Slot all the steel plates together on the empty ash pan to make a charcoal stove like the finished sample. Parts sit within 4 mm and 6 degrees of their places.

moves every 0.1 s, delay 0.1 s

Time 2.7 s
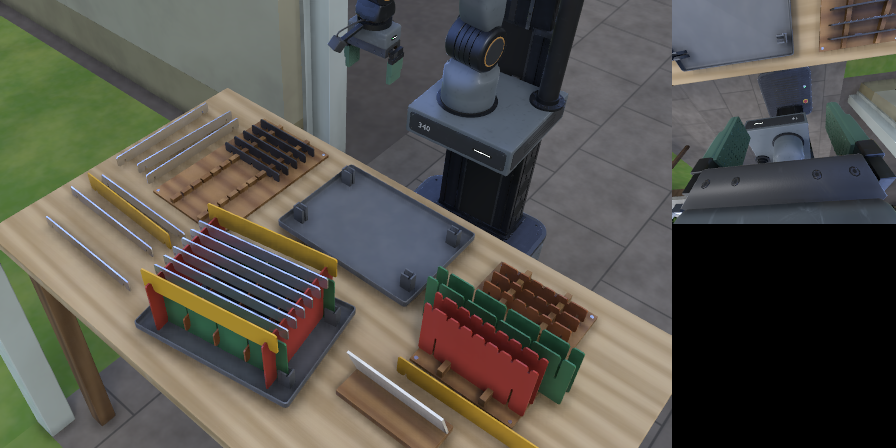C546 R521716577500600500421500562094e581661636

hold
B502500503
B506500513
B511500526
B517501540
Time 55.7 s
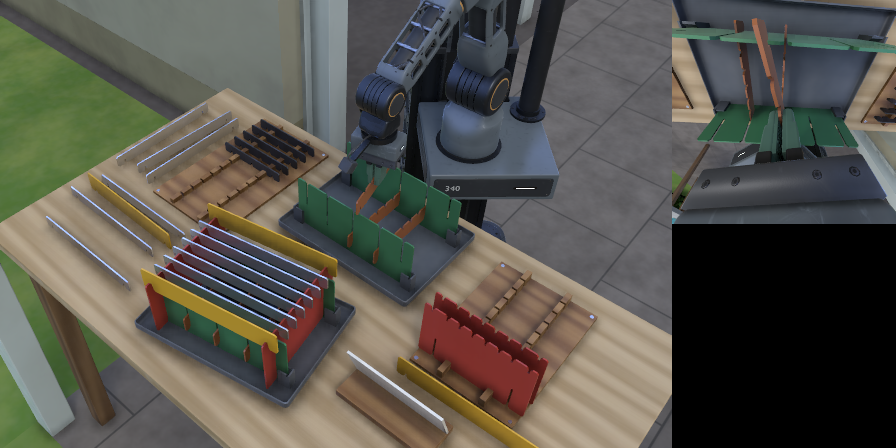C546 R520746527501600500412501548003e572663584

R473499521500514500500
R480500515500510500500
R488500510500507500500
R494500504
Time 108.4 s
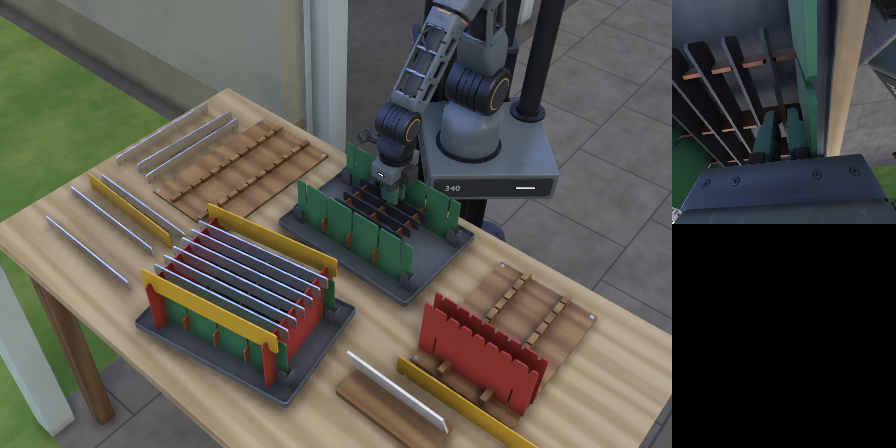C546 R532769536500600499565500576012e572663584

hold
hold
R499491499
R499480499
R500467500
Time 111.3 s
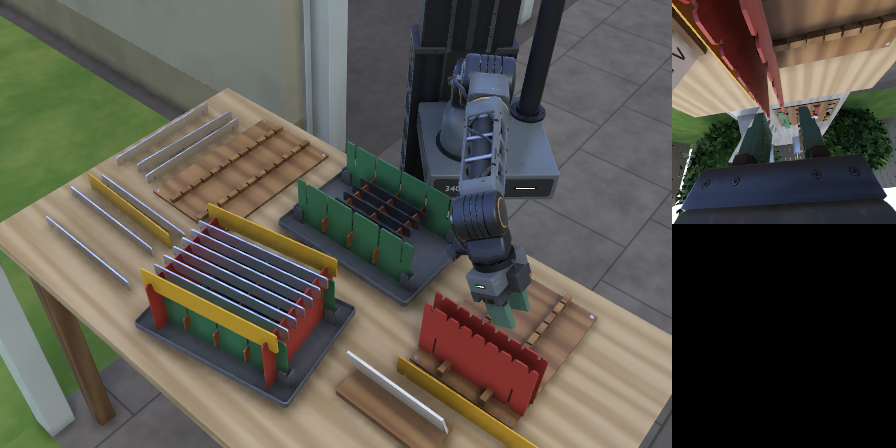C546 R575741435536588470565500576036e571694534

R501500497
hold
hold
hold
R494504504499500500482
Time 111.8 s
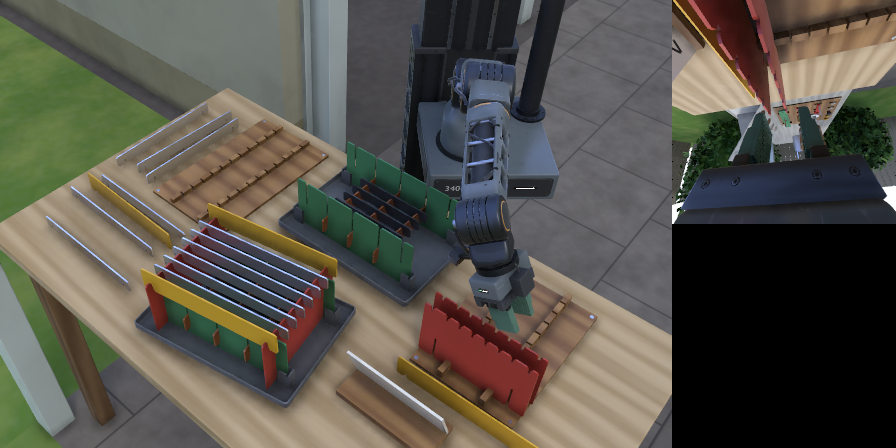C546 R575741433536588469565500576036e572697532

R487509509
R482515513499500500500
R481519514499500500500
R486520510
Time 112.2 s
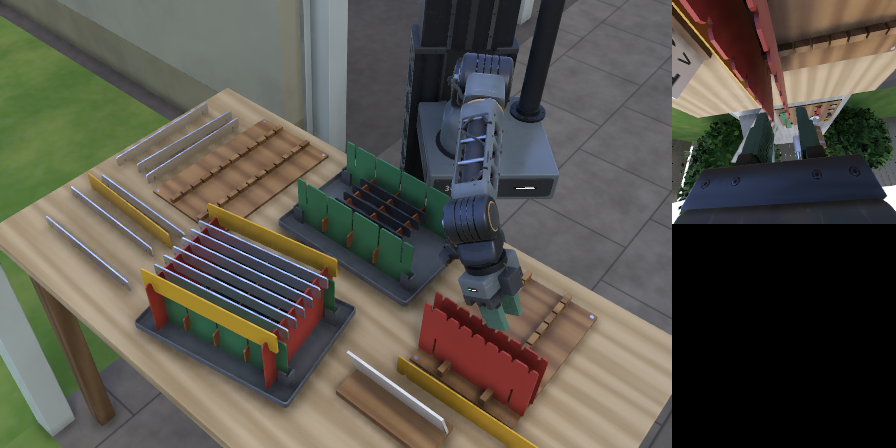C546 R571744436536588468565501576026e570693534

R493519505499500500500
R498520501
R499519500
R499517499
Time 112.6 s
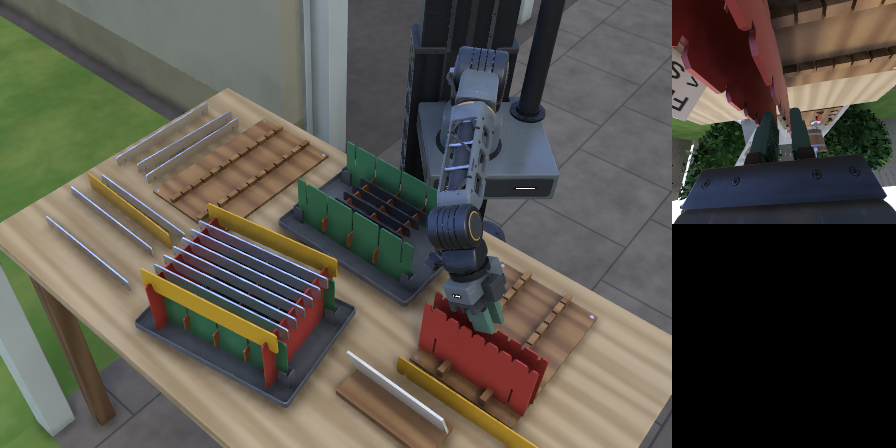C546 R567753439537587467565502576018e568692536

R500515500
R500509500
hold
hold
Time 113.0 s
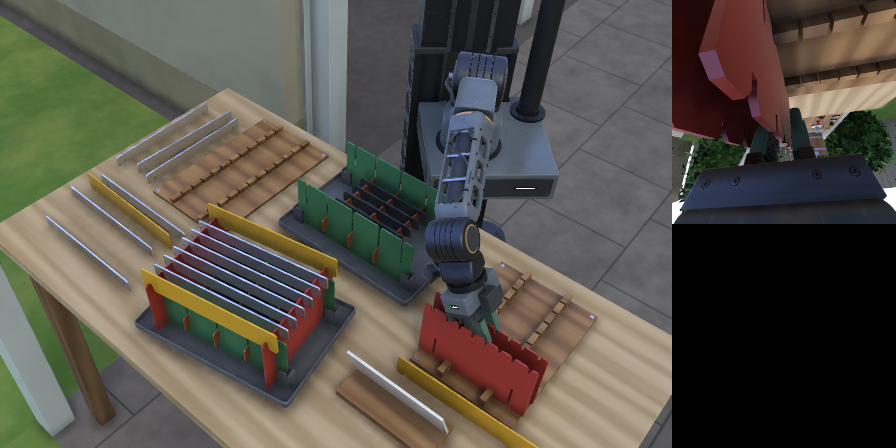C546 R567759439536587467565502576018e568694534

R500500500500500500482
hold
hold
hold
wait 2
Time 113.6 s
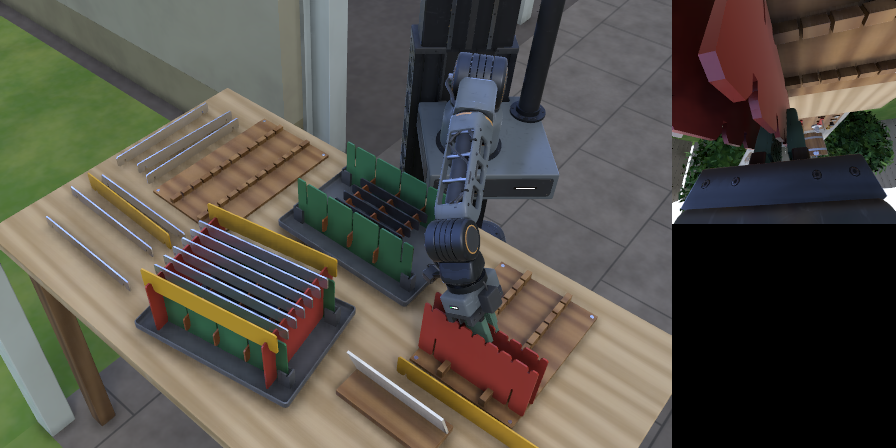C546 R567759439536587467565502576006e568694534

R500498500500500500500
R500492500
R500485500
R500478500
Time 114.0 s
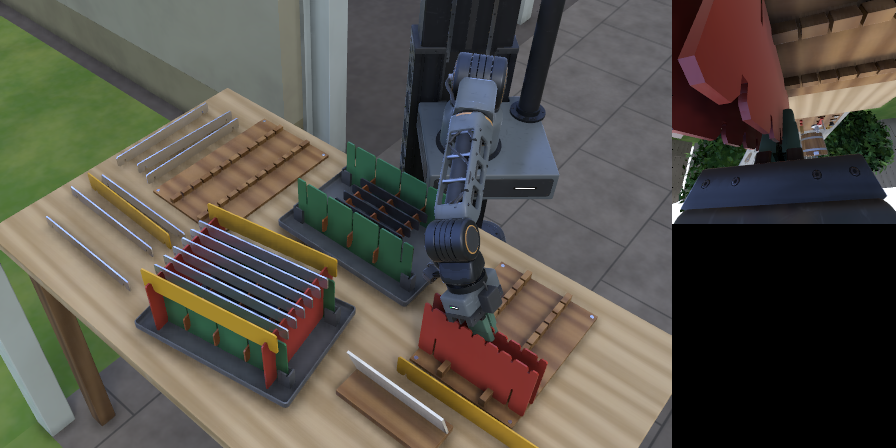C546 R567759439537587468565501576003e568694534

R499477500
R499484500
hold
hold
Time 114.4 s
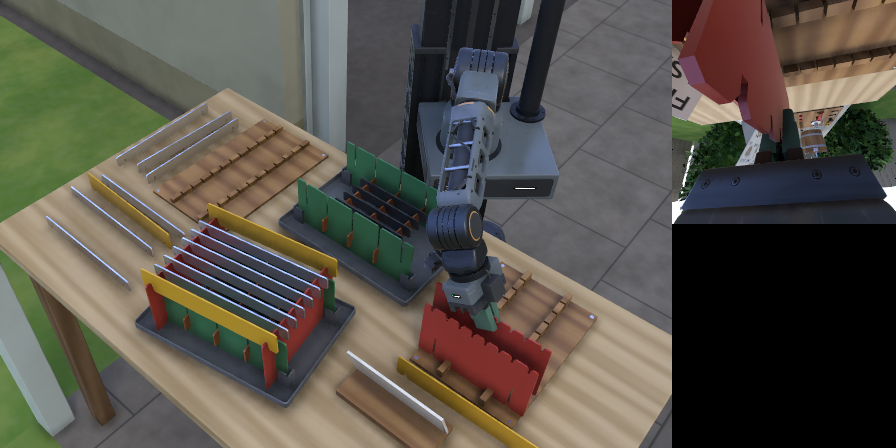C546 R567751439536587467565502576003e568692536

R498491505500497501500
R497482511500493502500
R494472517500489503500
R493467522501486504500
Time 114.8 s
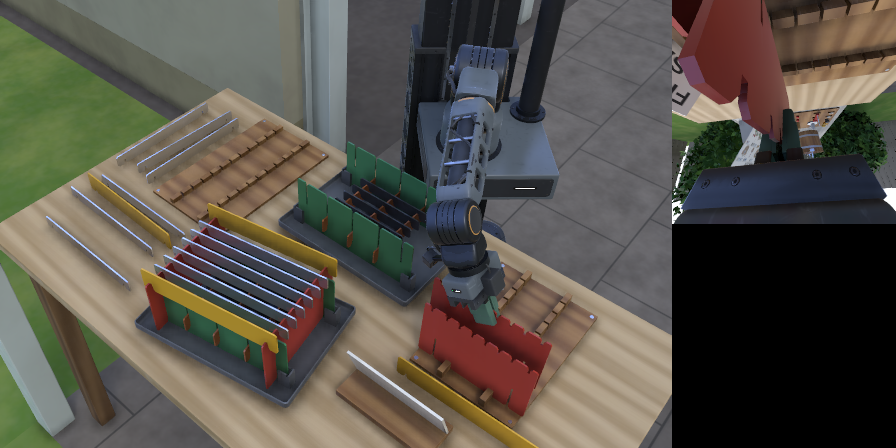C546 R566748441536588469561502579003e568691537

R492464525501483505500
R492465527501482505500
R491468527502482504500
R491471527502482504500
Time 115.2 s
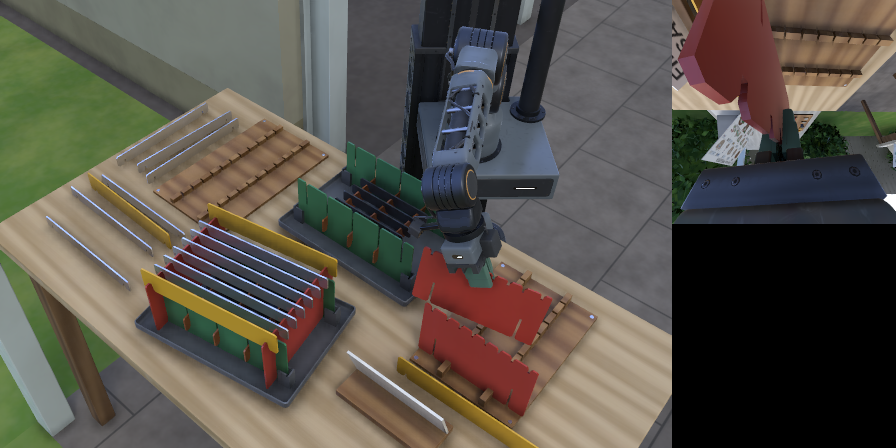C546 R563735451536591480540504591003e567685542

R491475526501481503500
R492478527501481502500
R491483527502481501500
R491488527502481501500
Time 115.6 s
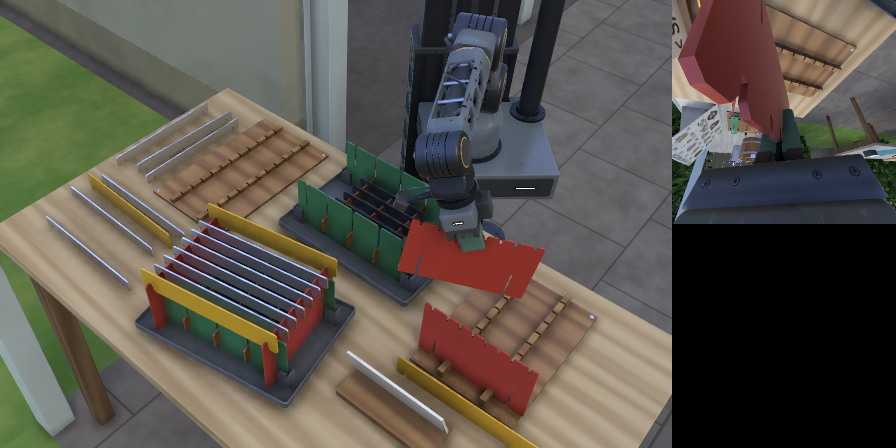C546 R559724463535593492514504599003e567681547

R491493527502481501500
R492496528502482501500
R491498528502482500500
R491499527502481499500
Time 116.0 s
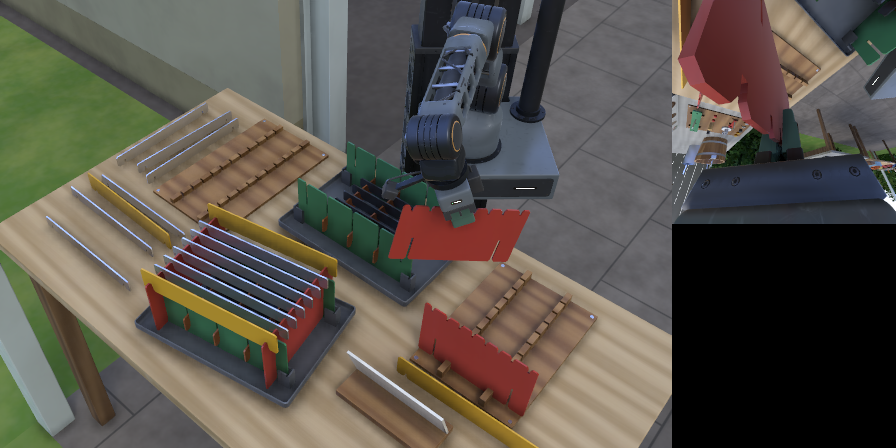C546 R556721474534594504486501599003e567677551

R491500527502481498500
R492501527502482498500
R492501528503482497500
R492501527503481497500
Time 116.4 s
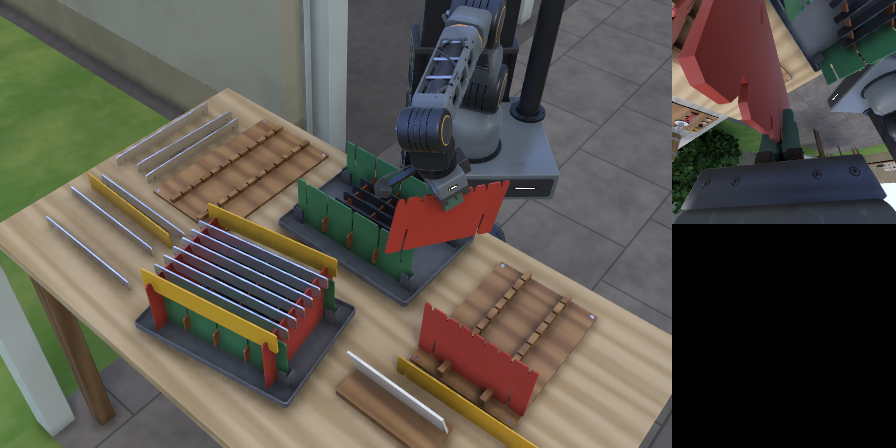C546 R552722486533593516459499591003e566674556

R491501526502482496500
R491502526502483496500
R492502524503484496500
R494501521503486496500
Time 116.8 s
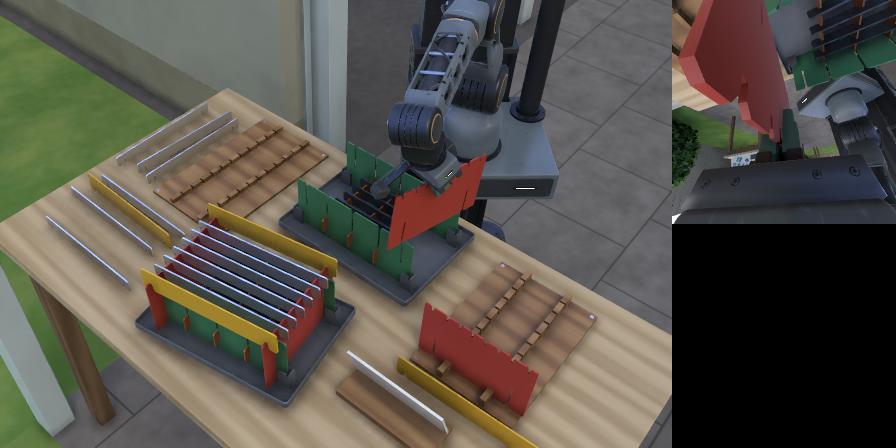C546 R548724497532590528436499577003e566672560

R495500515502490496500
R496499510501494498500
R498499504500497499500
hold
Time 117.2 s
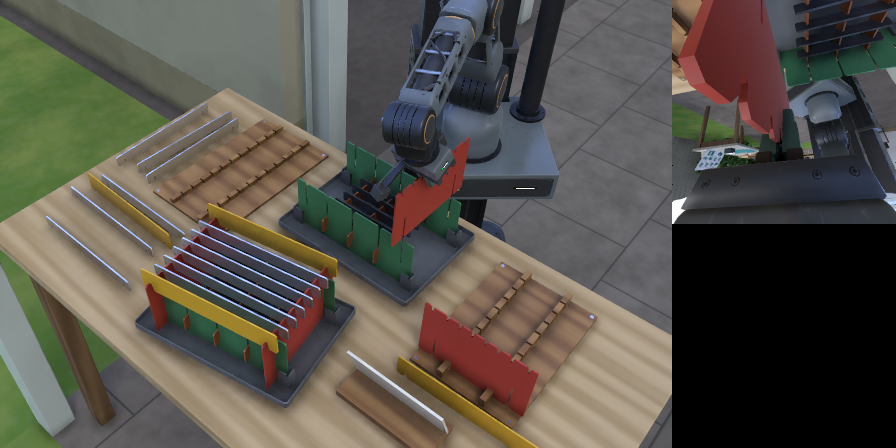C546 R546725504531588536424500566003e566671562

hold
R500498500501500500500
hold
hold
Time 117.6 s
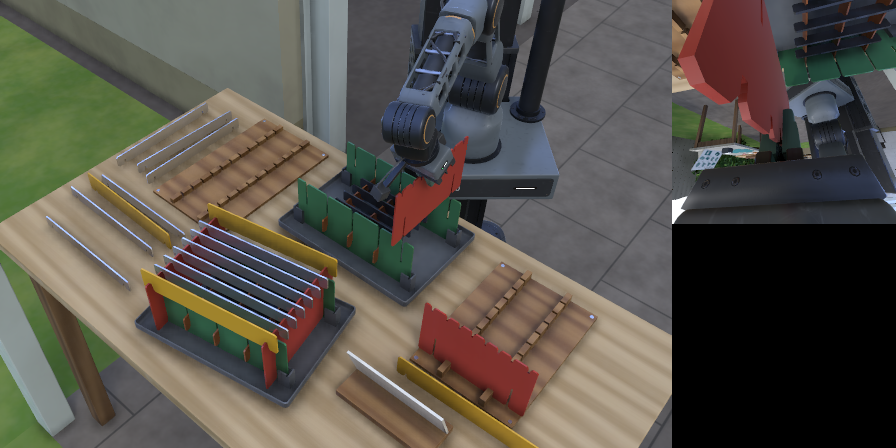C546 R546725504531588536424500565003e566671562

R501501502
R502503503
R502505503
R501507501
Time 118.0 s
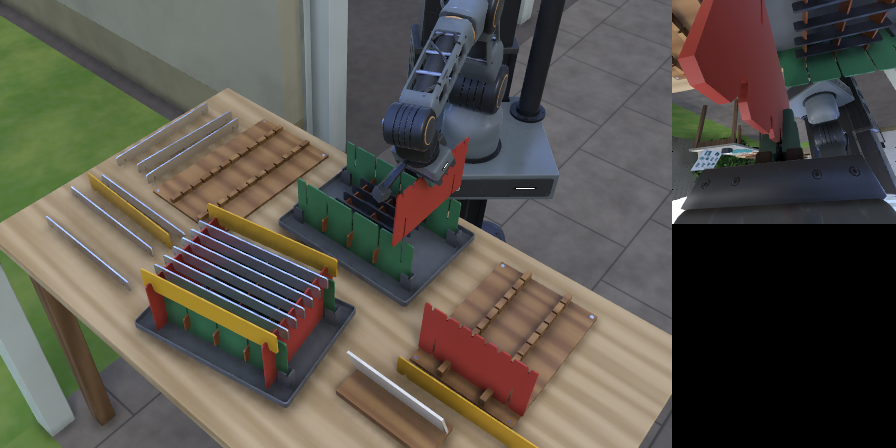C546 R547726505531588536424500565003e566671562

R501509501
R500510500
R500514500
R500520500
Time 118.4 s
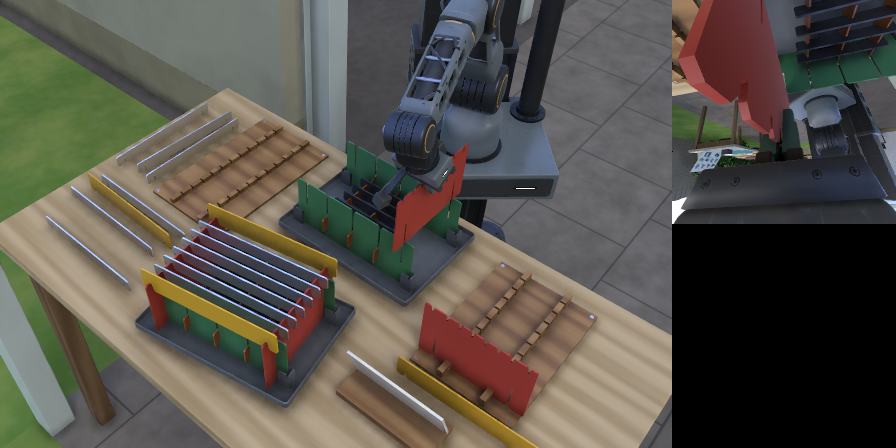C546 R547731505531588536424500565003e566671562

R500525501
R500527501
R500527501
R500526500
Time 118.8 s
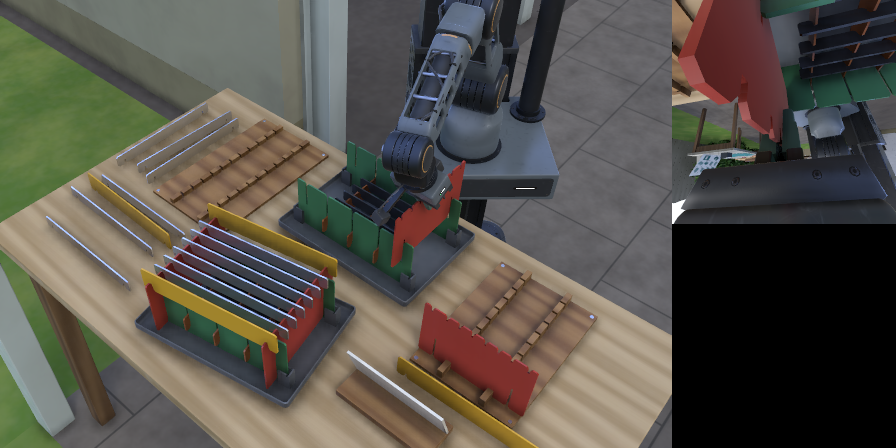C546 R547743505531588536424500565003e565672560

R500523501
R500518501
R500513501
R500510501
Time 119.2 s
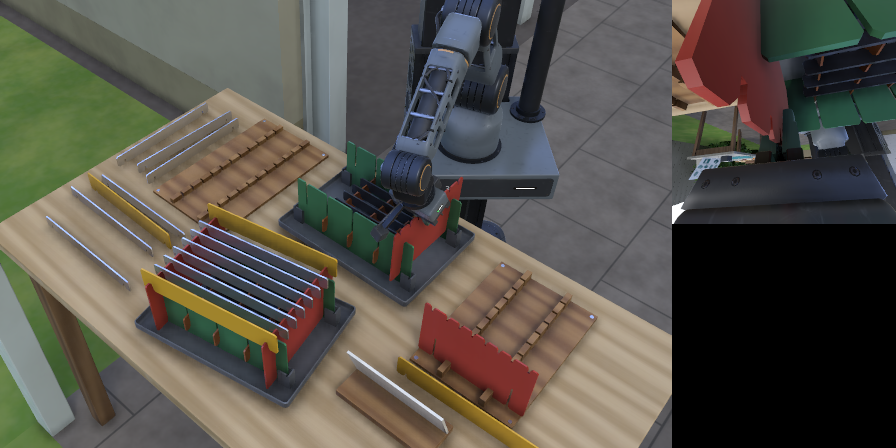C546 R547753505531588536424500565003e564674557

R500508501
R500509501501500499512
R500506501
hold
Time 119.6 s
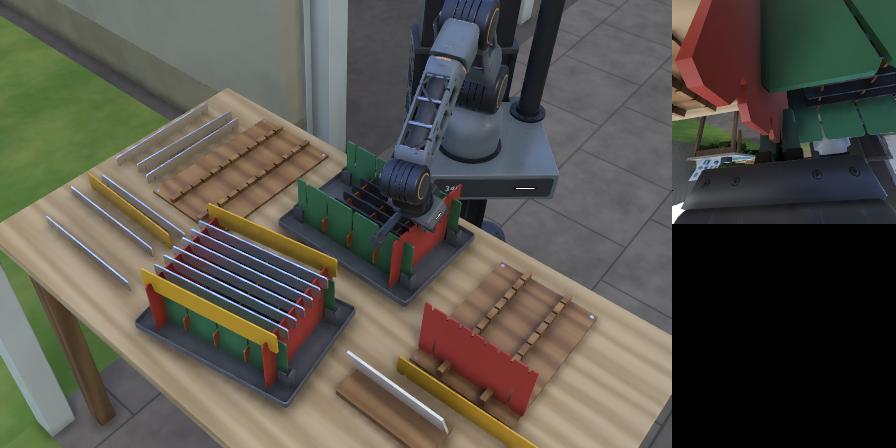C546 R547757505532588536424501565003e563675556

hold
hold
hold
hold
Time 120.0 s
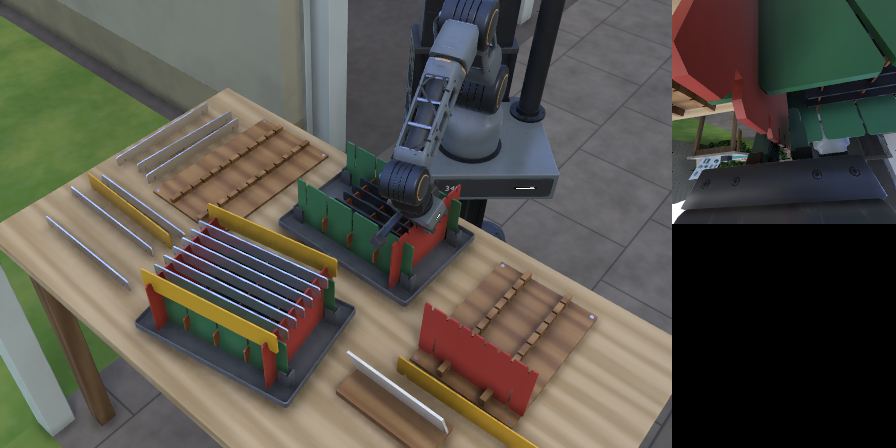C546 R547757506532587537424500565015e563676555

hold
R500490500
R500481499
R501476497498499500500
R501478494497497499521
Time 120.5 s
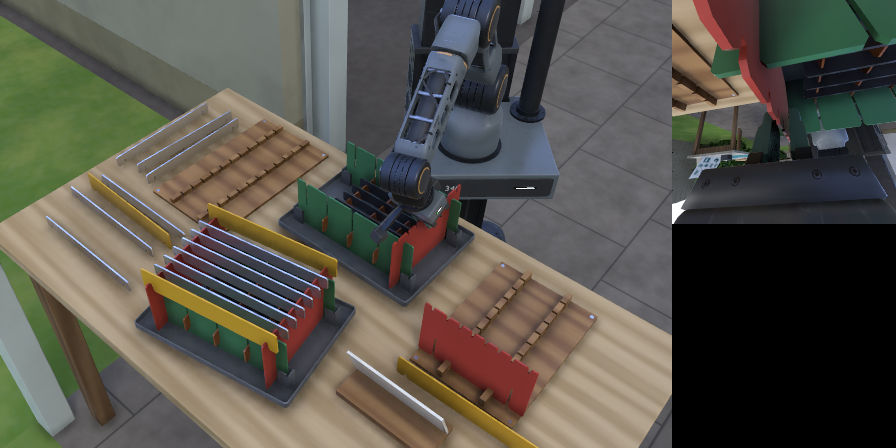C546 R547752505532588536424501565015e564675557

R502485488494493497500
R503493482491490496500
R504497478489488495500
R504498476488488495500
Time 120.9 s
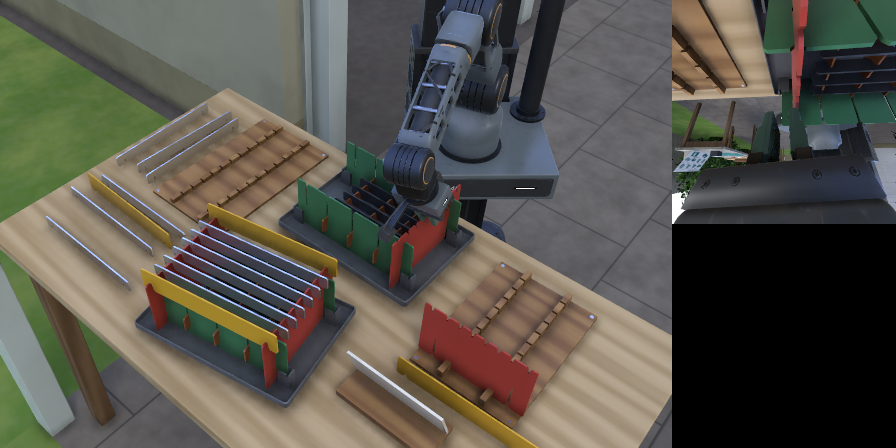C546 R548746499532590531417510555017e565674557

R504499476488487495500
R504499475488487495500
R504498475488487496500
R504498476488487497500
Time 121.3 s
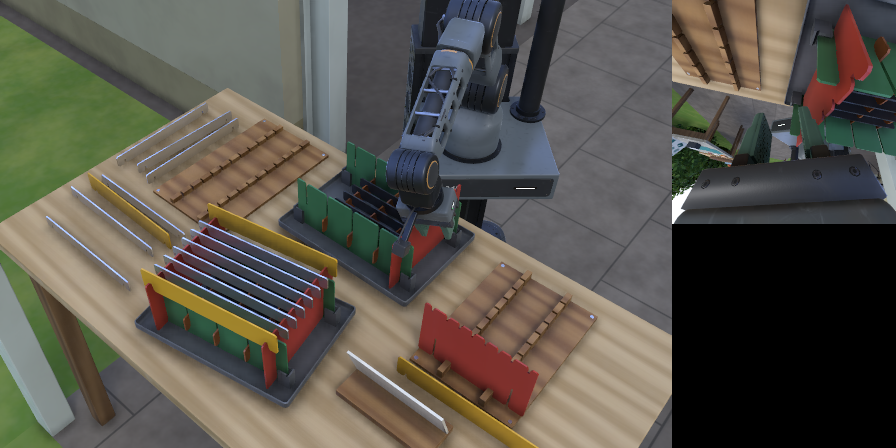C546 R550745489533592521410525535036e564676554

R505498476487486497500
R505499475487486497500
R504499475488487498500
R504498476488487498500
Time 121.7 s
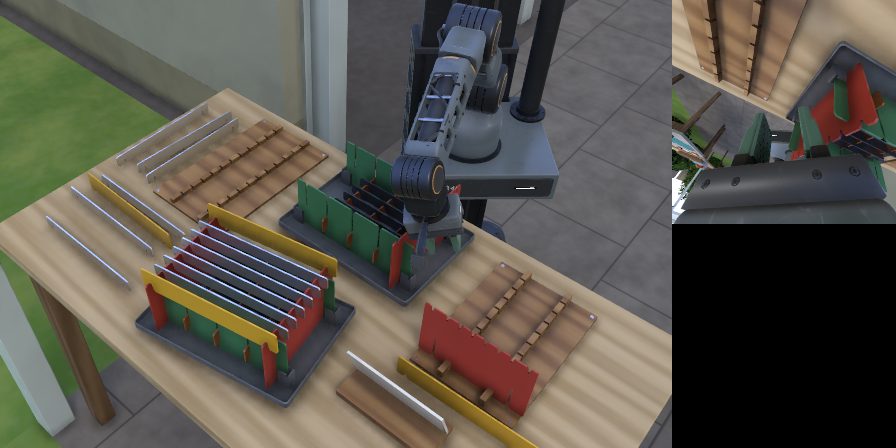C546 R552745478534593510406533510036e564679550

R504498476487487498500
R504498476487487499500
R504498475487486499500
R505498475487486500500
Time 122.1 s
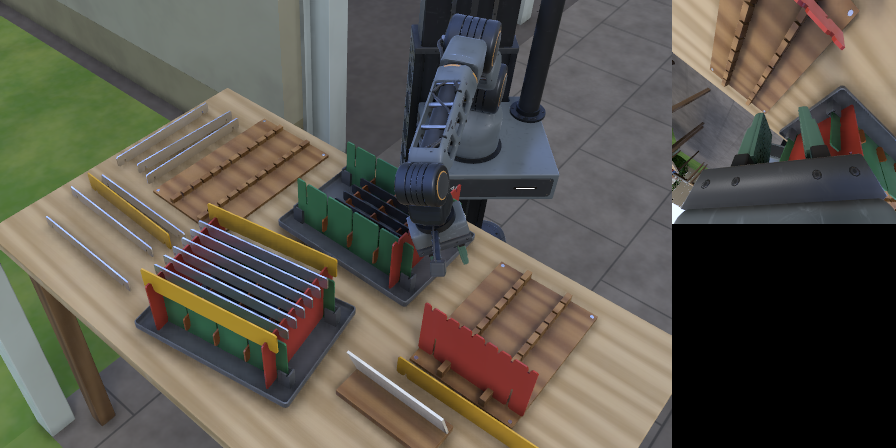C546 R553744468535594500407534485036e564682546

R505498475487487500500
R504498476487487501500
R503498476488487501500
R504498475487487501500
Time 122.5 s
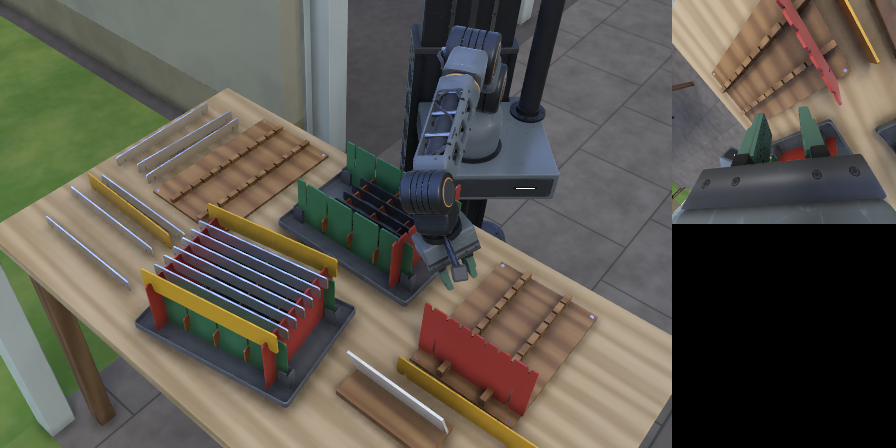C546 R555743457535593489413528461036e564686542

R505498475487487502500
R505498476487487502500
R504497475487487502500
R503498476487487503500
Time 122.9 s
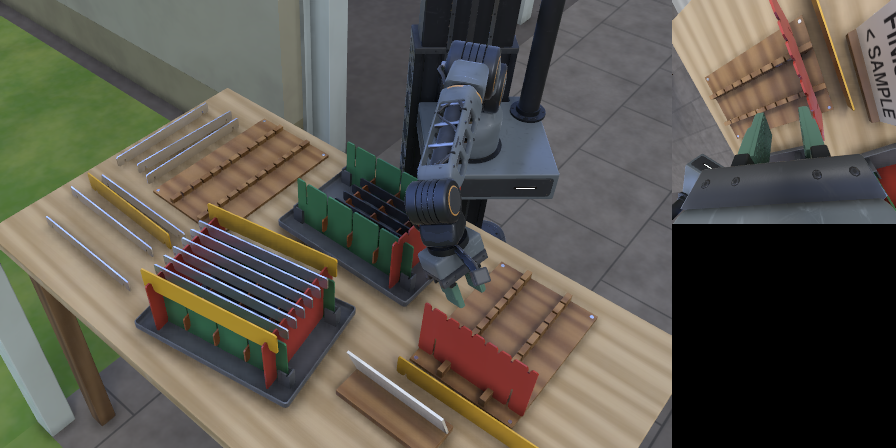C546 R557742447536591479422517440036e564691538

R504498478488488503500
R504498481490490503500
R502498486493493502500
R501499491495496501500
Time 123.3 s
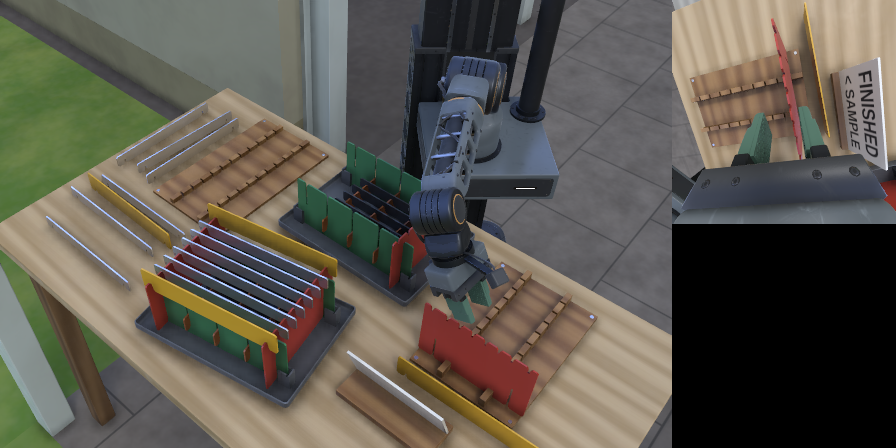C546 R559741438536588471433503426036e564696534

hold
R501500499499499500500
hold
hold
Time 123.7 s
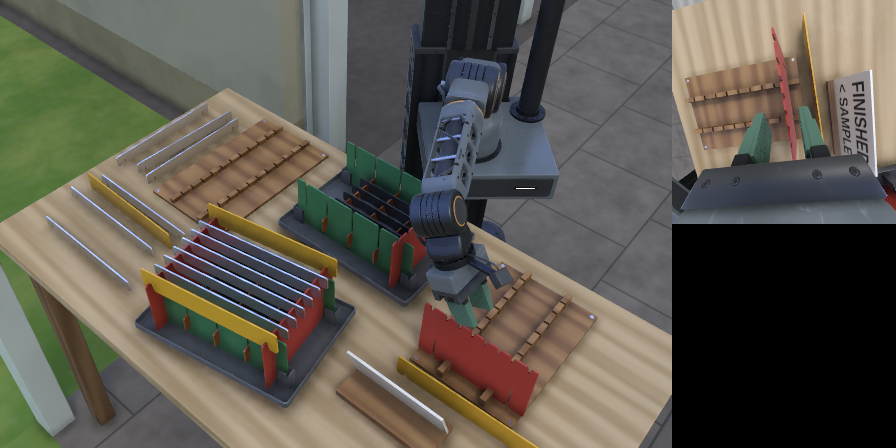C546 R559741436537588469435500424036e564698533

hold
R503506497500500500482
R507512493
R510519491
R509522492499500501500
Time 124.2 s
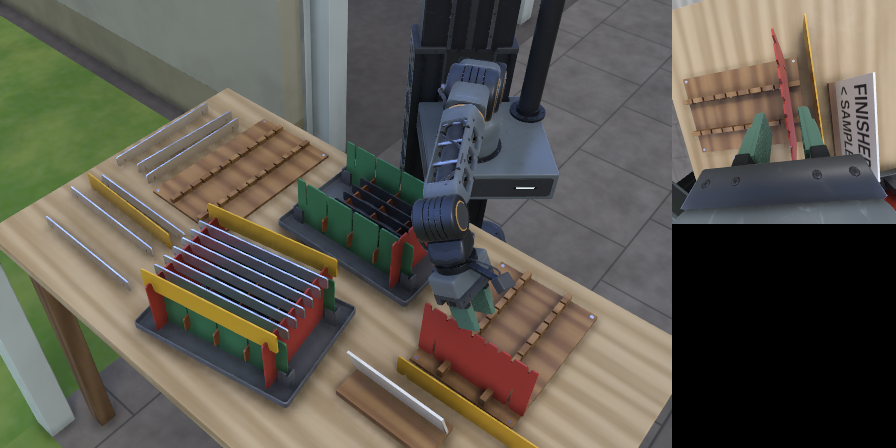C546 R560743435537588469435500424031e565699532

R505522495
R502519498
R500518500
R500517499
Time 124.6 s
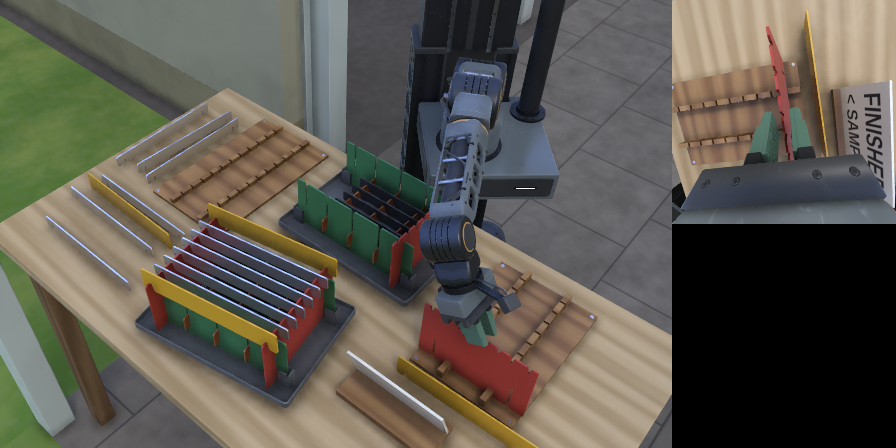C546 R563752432536588468435499424018e566702530

R499516499
R499514500
R499508500
R500502500
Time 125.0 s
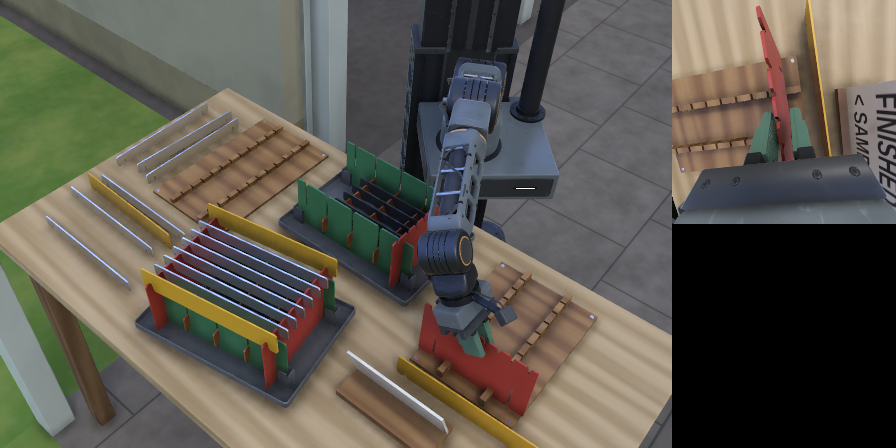C546 R563759432536588468435499424018e565704529

R500500500
R500500500500499500482
R500500500
hold
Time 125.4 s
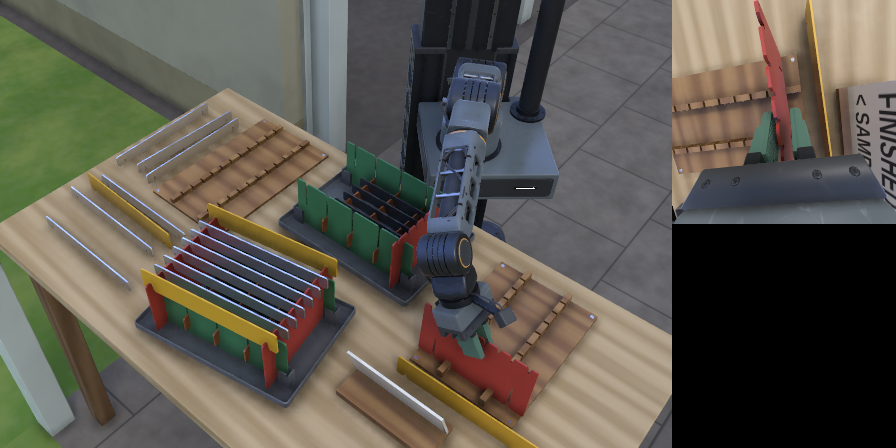C546 R563760432536588468436499423018e565704529

hold
hold
hold
R500499500500500500500
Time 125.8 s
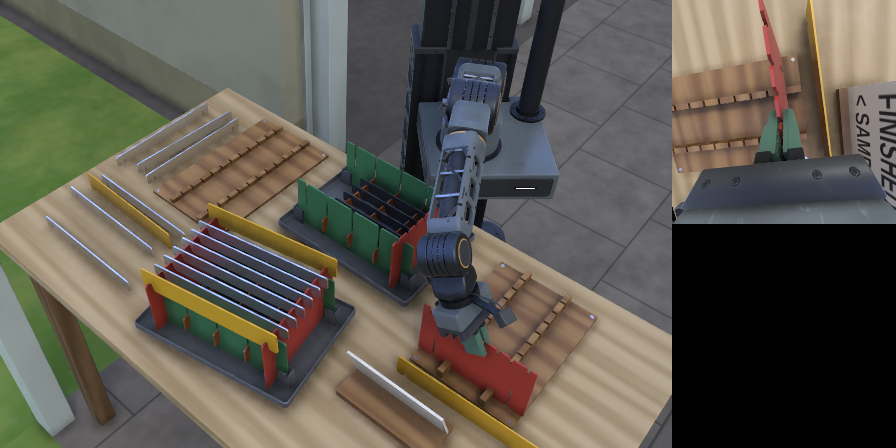C546 R562760432536588468436499423003e565704529

R500493500
R500485500
R500478500
R500477500
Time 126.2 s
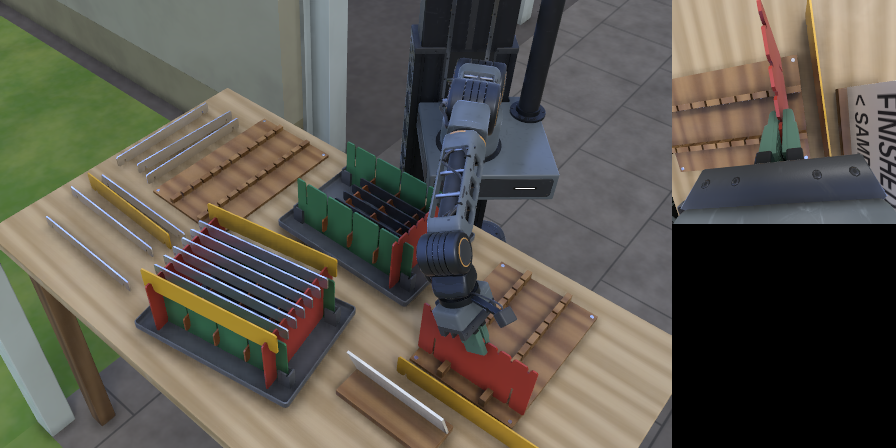C546 R563758432536588469436499423003e565704529

R500483500
hold
hold
hold
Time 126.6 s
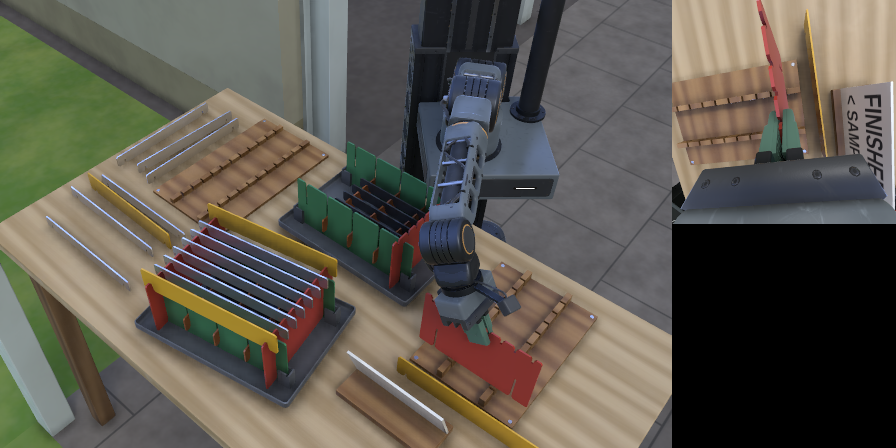C546 R563752432536588469436499423003e565703529

R496490506500502500500
R492481513501505500500
R488468522502508501500
R485461527504510501500
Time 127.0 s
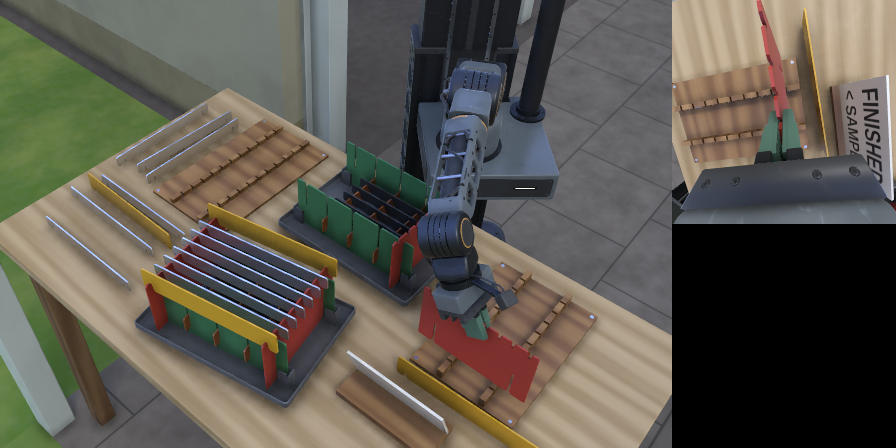C546 R561748434535588468433499426003e565699532

R482456530504512501500
R481455532503512501500
R481455533503513502500
R480456535503514502500
